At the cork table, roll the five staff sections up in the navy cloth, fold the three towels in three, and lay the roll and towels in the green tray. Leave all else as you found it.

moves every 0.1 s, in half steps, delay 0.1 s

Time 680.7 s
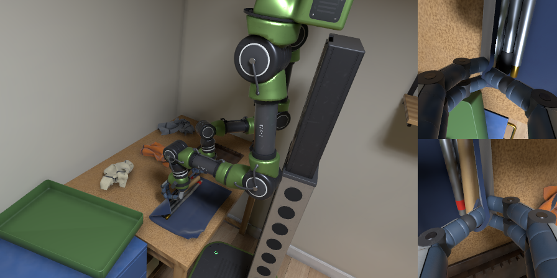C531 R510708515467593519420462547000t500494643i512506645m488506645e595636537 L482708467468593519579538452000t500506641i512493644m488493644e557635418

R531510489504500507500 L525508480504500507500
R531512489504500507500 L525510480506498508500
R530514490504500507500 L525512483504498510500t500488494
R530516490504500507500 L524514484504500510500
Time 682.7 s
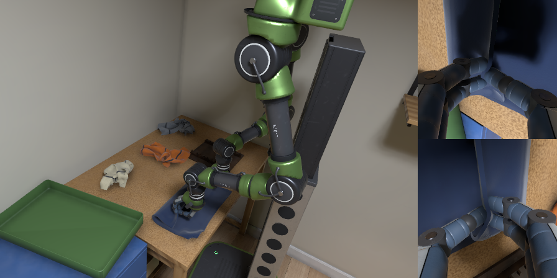C531 R522720508454585527427447543000t500494643i512506645m488506645e601634547 L493720460455585528573553457000t500505641i512493644m488493644e571628409

R500498506t500513493i500488495m500489495
R496494507t500504498i500497498m500497498
R494490509t500493501i500506500m500506500
R494490509t500489502i500509501m500509501
R496492507t500489502i500509501m500510501
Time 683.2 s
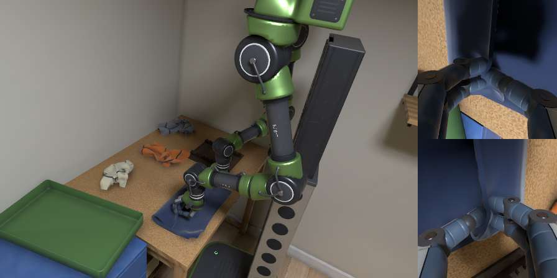C531 R521719509454585527427447543000t500492643i512508645m488508645e601634547 L493720460455585528573553457000t500505641i512493644m488493644e571628409

Ri500506501m500506501
Rt500498501i500502501m500502501
hold
Rt500501500
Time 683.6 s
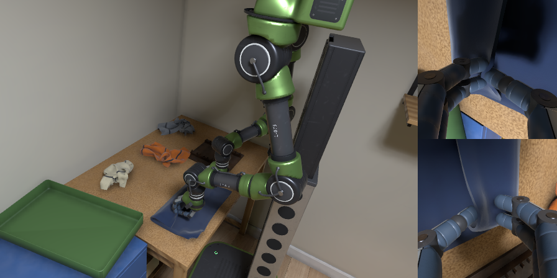C531 R521718510454585527427447543017t500482646i512516647m488516647e602634546 L493720459455585527573553457000t500505641i512493644m488493644e571629409

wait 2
R503500503
R504500507
R507500513
R510500518
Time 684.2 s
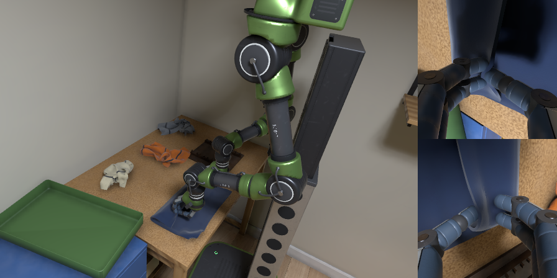C531 R521719511454585527427447543016t500483645i512516647m488516647e603634547 L493720459455585527573553457000t500505641i512493644m488493644e571629409

R513500527
R514500531499500499500
R519502532
R519502532500500497500
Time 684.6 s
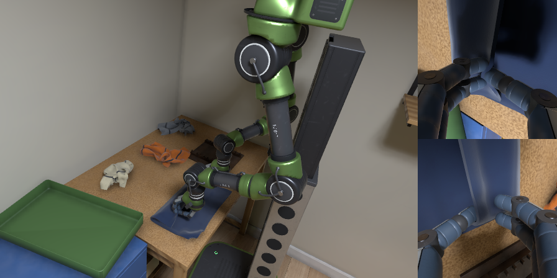C531 R523719516455585526426448543016t500483645i512516647m488516647e607633547 L493720459455585527573553457000t500505641i512493644m488493644e571629409

R519502532
R519500532500500497500
R520502534
R520502531
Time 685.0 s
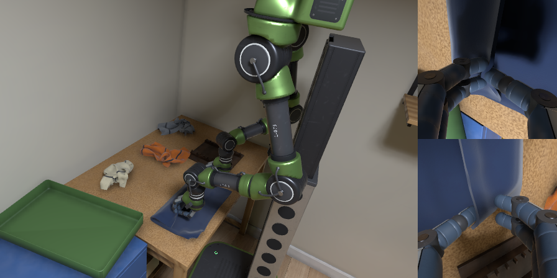C531 R526719520456586526426449543016t500483645i512516647m488516647e611632547 L493720459455585527573553457000t500505641i512493644m488493644e571629409

R519502530
R516502524499502499500
R513502518
R509502511
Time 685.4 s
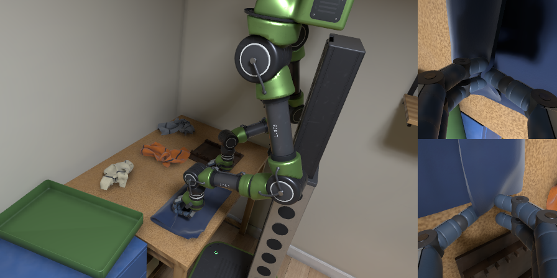C531 R529719525457586526426450544016t500483645i512516647m488516647e615630545 L493720460455585527573553457000t500505641i512493644m488493644e571629409

R504500507
hold
hold
hold
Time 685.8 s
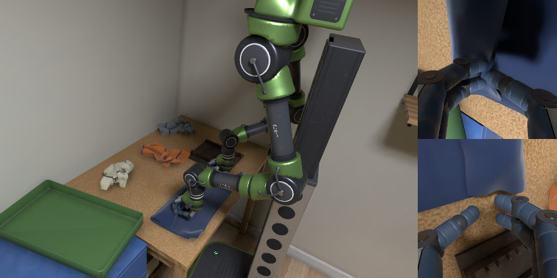C531 R530720526457587526426450545016t500483645i512516647m488516647e617630544 L493720459455585527573553457000t500505641i512493644m488493644e571629409

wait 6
Rt500494500i500506500m500506500 Lt500490495i500509496m500509496
Rt500485500i500515500m500515500 Lt500501500i500499500m500498500
Rt500482500i500518500m500518500 Lt500518503i500484502m500484502
Lt500526504i500478502m500477502
Lt500523503i500479502m500480502
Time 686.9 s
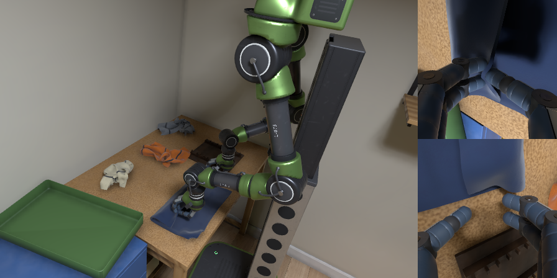C531 R530720526457587526426450545041t500470646i512528647m488528647e617630544 L493720459455585527573553457003t500509642i512489645m488489645e571629409

Li500489501
Lt500504500
Li500499500
hold
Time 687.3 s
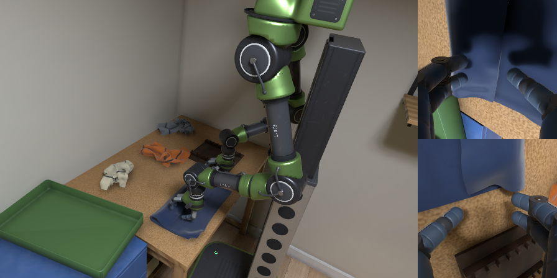C531 R530720526457587526426450545054t500464645i512535647m488535647e617630544 L493720459455585527573553457045t500531645i512470647m488470647e571629409

R503500497499500499500 L501502499
R507498493499498496500 L501504499499500499500
R511494489496498493500 L504506499497500497500
R510488487494500489500 L507504496497500494500
R504484487493500487500 L513502493493500490500
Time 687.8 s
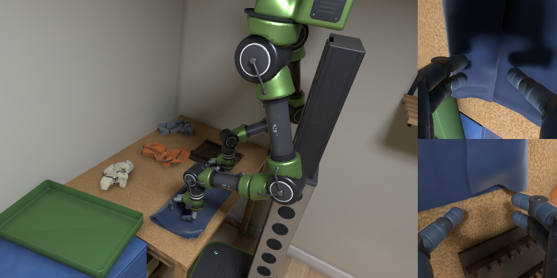C531 R531719525459588524424453545054t500464645i512535647m488535647e617630545 L494721459456586527573552456045t500531645i512470647m488470647e571629409

R494478489493500487500 L516498490491500486500
R489476489493500487500 L518496490490500484500
R486476486493500487500 L516494490490500482500
R483478483493500490500 L514490491490500482500
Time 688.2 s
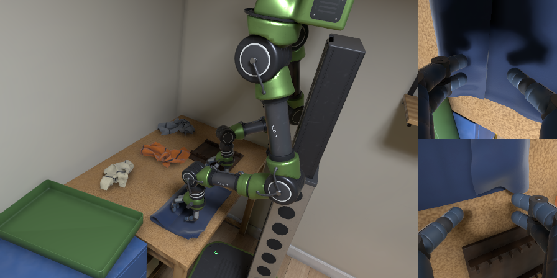C531 R531715523467592520420462547054t500464645i512535647m488535647e614631542 L497721457464591522578542453045t500531645i512470647m488470647e570629410

R480482480494500492500 L510484493491500483500
R479486479494500492500 L507478496490500484500
R479490479496500493500 L506478497491500486500
R486494483497500494500 L504482499
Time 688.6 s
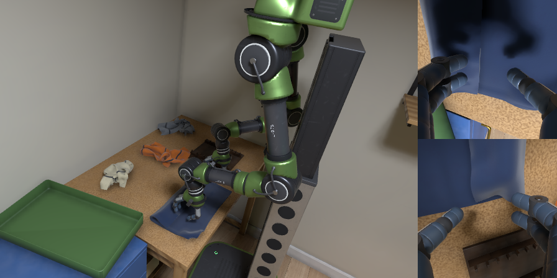C531 R527712519472594516419467548054t500464645i512535647m488535647e609633541 L499718456473595517581532451045t500531645i512470647m488470647e568631411

R491496489499500496500 L501488499497500494500
R497498494
hold
hold
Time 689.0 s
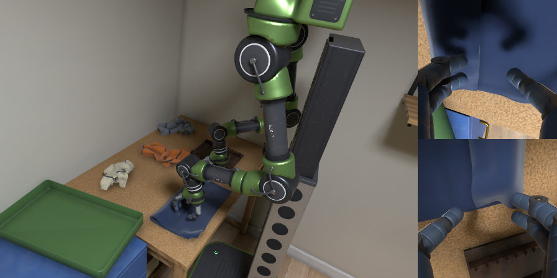C531 R526712518473595516418469548054t500464645i512535647m488535647e607633540 L499716456475596515582529451045t500531645i512470647m488470647e567631412

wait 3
L500500500
hold
hold
R499500496t500494500i500507500m500507500 L500498503t500507500i500493500m500493500
R497500492t500485500i500515500m500515500 L497496506499500499500t500515500i500485500m500485500
R491500483499500499500t500478500i500522500m500522500 L494492509t500522500i500478500m500478500
R487498476497500497500t500477500i500524499m500524499 L492488511497500497500t500526500i500474500m500474500
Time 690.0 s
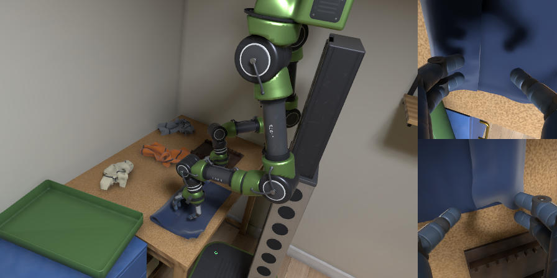C531 R526712517473595516418469548066t500458646i512541647m488541647e606634540 L499716456475596515582529451057t500538645i512464647m488463647e567631412

R483498469497500494500t500483500m500517499 L489486514t500521500i500478499m500478499
R480500466 L486486517497500497500t500513500m500487499
R476500468497500494500 L485488518499500496500
R477500472 L485490518499500496500m500498500
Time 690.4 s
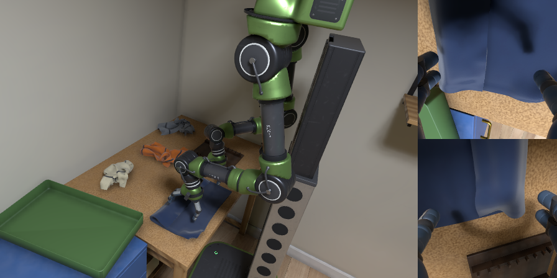C531 R523712512476596515417471549113t500434646i512564647m488564647e602635540 L497714459476596514583527451111t500565646i512437647m488437647e564632413

R477500477496500496500 L485492518499500496500
R482502482496500496500 L483494517499500496500
R482502487496500496500 L483496517499500496500
R483502492497500494500 L482496516497500497500
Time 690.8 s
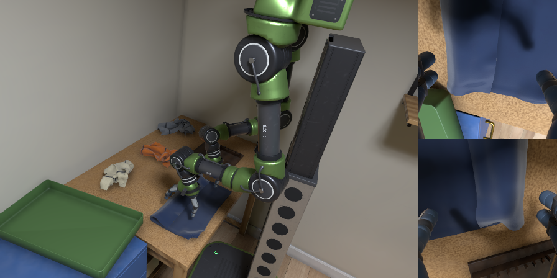C531 R519712508478597513417475549115t500433646i512565646m488565646e596636538 L494713462479597513583525450115t500567646i512435646m488434647e559634416

R484502499497500494500 L482498516496500496500
R484504504496500493500 L482502513496500493500
R483508509494500492500 L480506514
R479510510494500492500 L482510513499500496500
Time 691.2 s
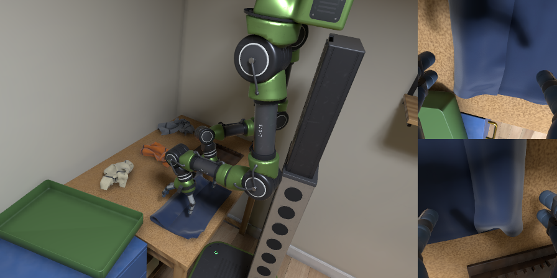C531 R516713508482598511416479550115t500433646i512565646m488565646e591637536 L490713465482598511584521450115t500567646i512435646m488434647e553636420

R480512511496500493500 L483514511499500496500
R483512511496500493500 L484514510
R487510510 L487512507497500497500
R492508506499500496500 L493508504499500499500
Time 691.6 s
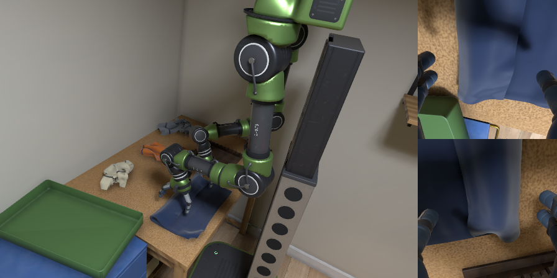C531 R513715509486599508415484550115t500433646i512565646m488565646e587637534 L487715466484598510584518450115t500567646i512435646m488434647e550636422

R497504503
L500500500
hold
hold
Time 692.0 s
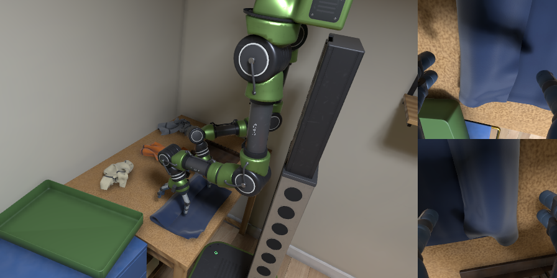C531 R512716510488599507415486550115t500433646i512565646m488565646e585637534 L486716467485598509585517450115t500567646i512435646m488434647e548637423

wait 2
R501500501t500503500i500495500m500495500 L503502500499500499500t500496500i500505500m500504500
R501504501499500499500t500504500 L501504501m500505500
R499508501497500497500t500504500 L499508501497500494500t500496500m500505500
R499514501497500494500t500501500 L499514501496500493500t500497501i500503501
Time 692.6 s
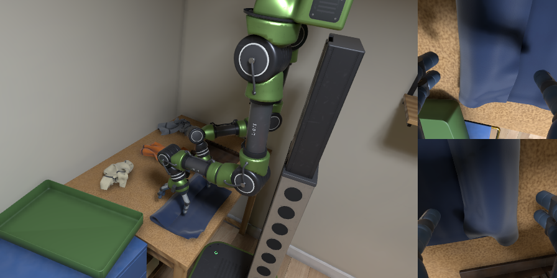C531 R512717510489599507415487550107t500436646i512561646m488561646e585637534 L486716467486599509585517450107t500563646i512439646m488438647e548637424

R497520503496500493500t500508501i500493501m500493501 L497520503494500489500t500490501i500508501m500507501
R497526503494500492500t500501500i500498500m500498500 L497526503493500487500t500498500i500503500m500502500
R497532503494500492500t500507501i500495501m500494501 L496530501493500487500t500494501i500505501m500506501
R496534501494500492500t500498499i500503500m500503500 L497534500491500489500t500505499i500496500m500497500
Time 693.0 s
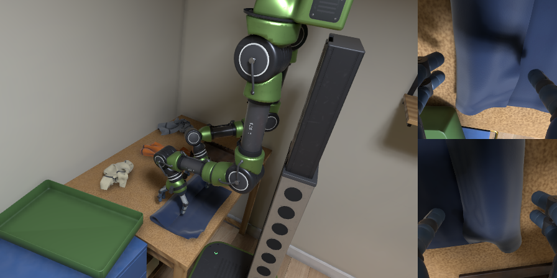C531 R511720511493600504414492551099t500441646i512557647m488557647e581638533 L485720468492600505586509449097t500557646i512444647m488443647e544637427

R499534501496500490500 L499534501491500489500t500504499
R499532501496500490500 L499534501493500490500i500496499m500496499
R500526500496500493500 L501526501496500493500
R500518500496500496500 L500518500497500494500
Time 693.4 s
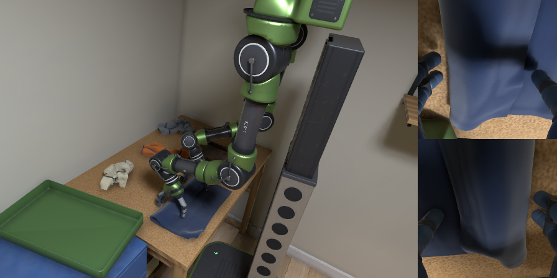C531 R510727511499600501414499551103t500439646i512559647m488559647e574637532 L485727468499600500586501449103t500561646i512441647m488440647e536638432

R503510500
hold
L503500500
hold
hold
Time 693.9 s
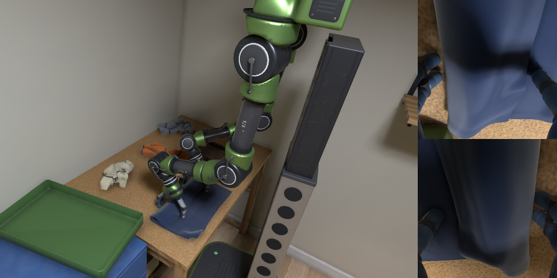C531 R511728511500600500414500551103t500439645i512559647m488560647e573637532 L485728468501600500586499449104t500561646i512440647m488440646e535638433

hold
R499498501t500508500i500493500m500493500 L499500501t500492500i500509500m500509500
R497498503t500512500i500489500m500489500 Lt500488500i500512500m500513500
R494500503t500512500i500489500m500489500 L497498503t500489500i500512500m500513500
R494500503t500512500i500489500m500489500 L497498503t500489500i500512500m500513500
Rt500512500i500489500m500489500 L494498503t500488500i500512500m500513500
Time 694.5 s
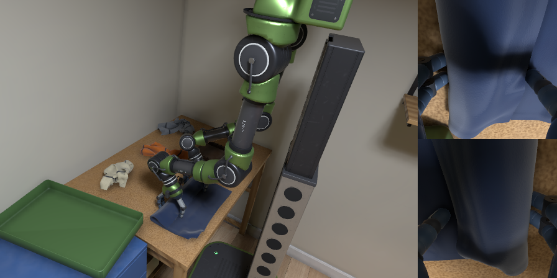C531 R510728511500600500414500551084t500449645i512550647m488551647e573637532 L484728468501600500586499449083t500551646i512450646m488451646e534638433

R497498503t500512500i500489500m500489500 Lt500488500i500512500m500512500
R497500503t500505500i500489500m500489500 L496500501t500499500i500505500m500505500
R496500504i500497500m500497500 L496500504t500501500i500501500m500501500
R496500504t500513498i500492499m500492499 L496500504t500492499i500506499m500506499
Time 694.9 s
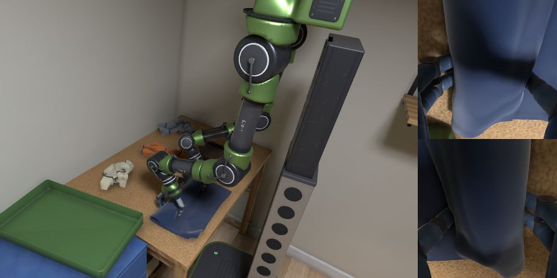C531 R509728512500600500414500551069t500456646i512543647m488543647e572637531 L484728469501600500586499449070t500545646i512458647m488459647e533637434

R496498504t500522496i500487498m500486498 L496500504t500483498i500512499m500512499
R496498504t500523496i500484498m500484498 L494498503t500477496i500516498m500516498
R494498503t500523496 L494498503t500477497i500517498m500517498
Ri500483498m500483498 L494498503
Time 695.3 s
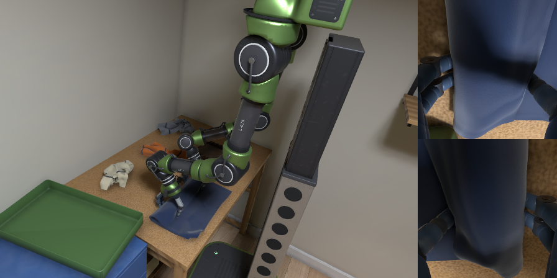C531 R508728512500600500414500551068t500458645i512543647m488543647e571637531 L483728469501600500586499449068t500544645i512459646m488459646e532637435

R497498503 Lt500478497
R497498503 L497498503
R496498504 L497498503
L497498503
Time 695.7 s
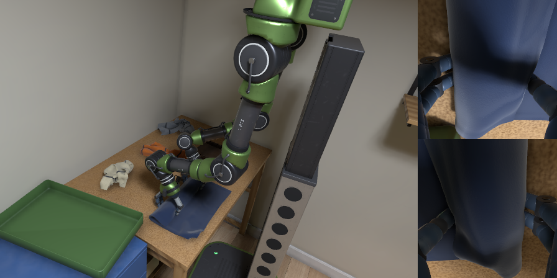C531 R507728513500600500414500551067t500458645i512543647m488543647e570637531 L482728470501600500586499449067t500543645i512459646m488459646e531637435

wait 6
R503498500
hold
hold
R504498499t500519497i500486498m500486498 L504498499t500481498i500514499m500515499
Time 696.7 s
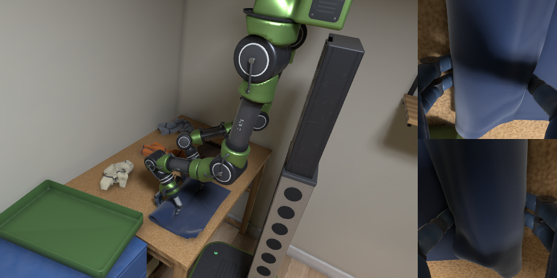C531 R507728513500600500414500551067t500458645i512543647m488543647e570637531 L481728470501600500586499449067t500543645i512459646m488459646e531637435

R508496497t500505500i500497500m500497500 L507496496t500494501i500502501m500503501
R510496496t500490501i500510500m500509500 L508496494t500509501i500489500m500489500
R510496496t500484501i500514500m500513500 L508496494501500501500t500515501i500485500m500485500
Rt500483499i500514499m500514499 L508496497t500516499i500485499m500484499
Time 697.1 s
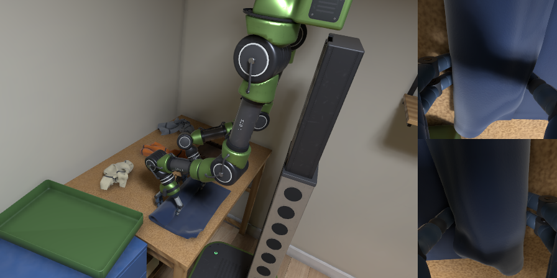C531 R507728513500600500414500551077t500453646i512548647m488548647e570637531 L482728470501600500586499449077t500547646i512453647m488454647e532637435

R506498497501500501500t500491499i500507499m500508499 L508496497t500508499i500492499m500492499
R506496497t500498500m500502500
R506496497 L506496497500500503500
R506496497501500501500i500499500
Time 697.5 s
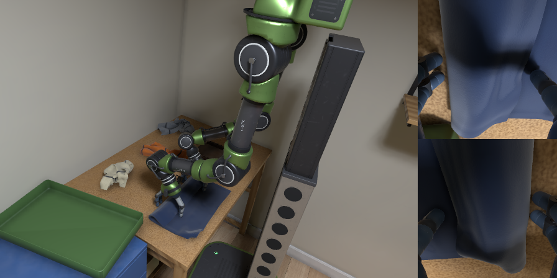C531 R508727512500600500414500551099t500442646i512558646m488557647e572637532 L483727469500600500586500449099t500559645i512443646m488443646e533637434

R506496497 L504496499501500504500i500501500
R504496499 L504496499501500501500
hold
hold
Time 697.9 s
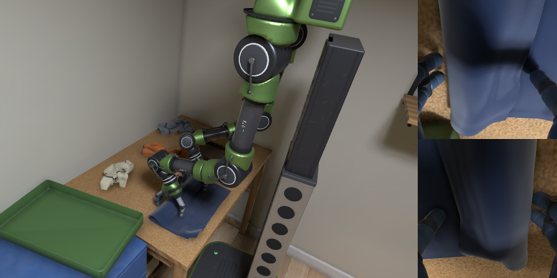C531 R509727512499600501414499551098t500442646i512557646m488557647e573637532 L483727469499600501586502449099t500559645i512443646m488443646e535638433

hold
R501492499500500503500 L501494499501500501500
R501484499501500504500 L501484499501500504500
R504472499504500507500 L504470499504500507500
R507460499507500510500 L504460499504500510500
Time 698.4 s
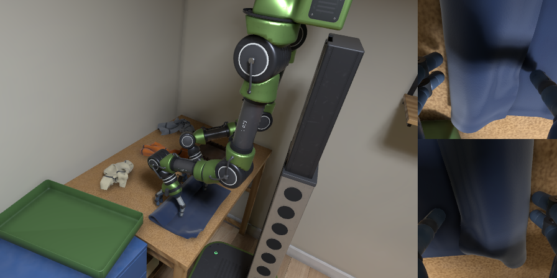C531 R509725512498600501414497551098t500442646i512557646m488557647e574637532 L483725469498600501586503449099t500559645i512443646m488443646e536638432

R508450497509500514500 L508452497509500514500
R508448494509500517500 L508448497510500516500
R508452494510500518500 L511452494511500517500
R510460496510500516500 L508460494510500516500
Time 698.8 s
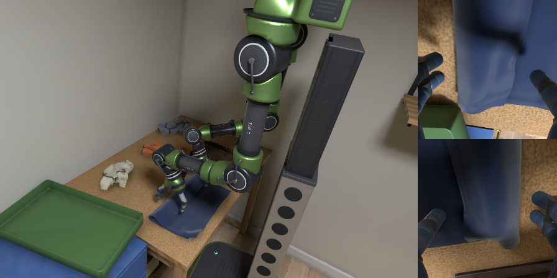C531 R510716511488599507415486550098t500442646i512557646m488557647e583638533 L484716468489599507585514449099t500559645i512443646m488443646e544637426

R507472496507500513500 L507472496507500513500
R506482497 L504482499504500510500
R504490499501500504500 L504490499
hold
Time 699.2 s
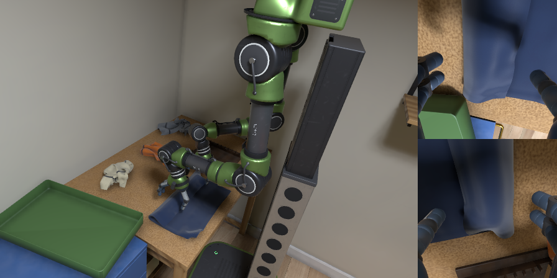C531 R510713511483598510416480550098t500442646i512557646m488557647e587637534 L485712468482598510584520450099t500559645i512443646m488443646e549637423

R500498500501500501500
hold
hold
hold
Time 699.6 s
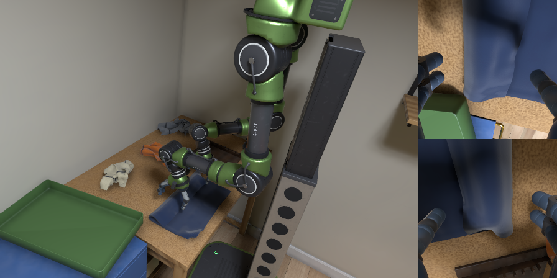C531 R510712511482598511416479550098t500442646i512557646m488557647e588637534 L485712468482598510584521450099t500559645i512443646m488443646e549636423

R506498497t500508500i500491501m500492500 L504498499t500491500i500509500m500509500
R510498496t500511500i500487501m500489500 L508496494t500487500i500513500m500513500
R518496493t500511500i500488500m500489500 L517494489t500488500i500513500m500513500
R525494489t500511500i500489500m500489500 L525492483t500488500i500513500m500513500
R532492484501500501500t500511500i500489500m500488500 L534494477501500501500t500488500i500512500m500512500
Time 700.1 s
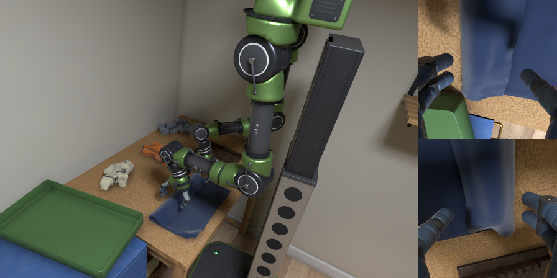C531 R512712510482598511416479550075t500453646i512545647m488546647e588637535 L486712467482598510584521450073t500546645i512456646m488455646e550636422

R538494481t500511500i500488500m500488500 L538494473t500488500i500512500m500512500
R540494480t500512500i500488500m500488500 L541496473t500488500i500512500m500512500
R542498480t500512500i500488500m500488500 L541496473t500488500i500512500m500512500
R540498480t500513500i500488500m500488500 L541498473t500489500i500511500m500511500
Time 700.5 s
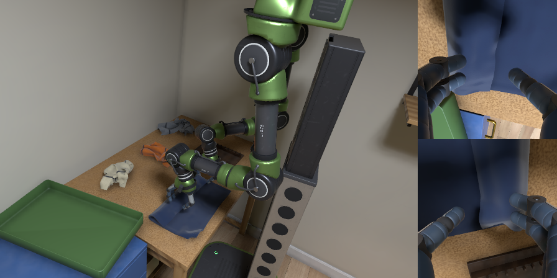C531 R519711507481598512416478550044t500469646i512529647m488530647e594636538 L493711462482598511584521450041t500529646i512472646m488471646e558634417

R540502480499500499500t500504499i500496499m500497499 L539500474499500499500t500495499i500503500m500504500
R539504477496500496500t500510497i500492498m500492498 L541504476499500496500t500498500i500502500m500502500
R542508477496500493500t500503499i500498499m500498499 L541508476497500494500t500496499i500503499m500503499
R542512477496500493500t500509498i500493499m500493499 L541512476496500493500t500489497i500509498m500508498
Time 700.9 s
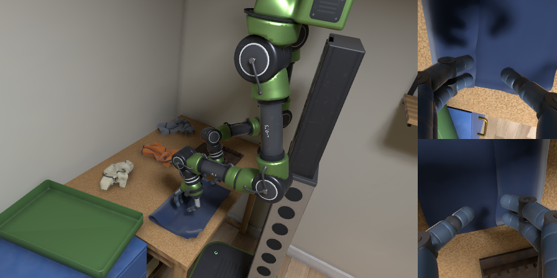C531 R525711503483598511416480550027t500478644i512521646m488523646e597636540 L499711458483598511584520450030t500524645i512477646m488477646e562633414

R541516476496500493500t500499501i500500501m500499501 L541516476494500492500t500498500i500502500m500502500
R539518477496500493500t500503500i500497500m500497500 L539518477494500492500t500493498i500506499m500506499
R539520477494500492500t500496502i500502501m500501501 L538520479496500493500t500505502i500497501m500498501
R537520480494500492500 L537522480496500493500
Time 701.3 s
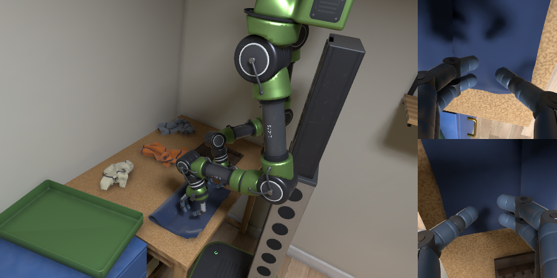C531 R532714499487599508415484550021t500481644i512519646m488520646e598635542 L506714454487599508585515449017t500517644i512483645m488482645e565631411

R534522480496500493500t500497501 L535522481496500493500
R532526481496500493500 L532526481496500493500
R532528481494500494500 L531528480497500494500
R530530484 L528530483497500494500
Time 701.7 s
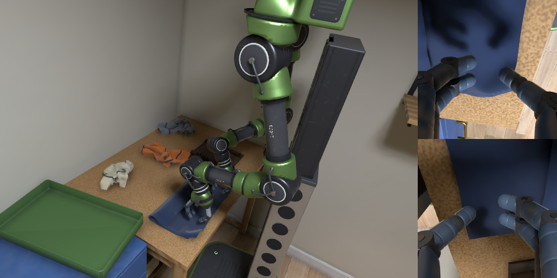C531 R538719495492599506414490551025t500478646i512520647m488520647e598635543 L513719450492600505585510449025t500522645i512479646m488480646e567630409

R524528487496500496500 L525528486
R517522491 L518522490497500497500
R510516493 L511516494
R507508496499500499500 L506508497499500499500
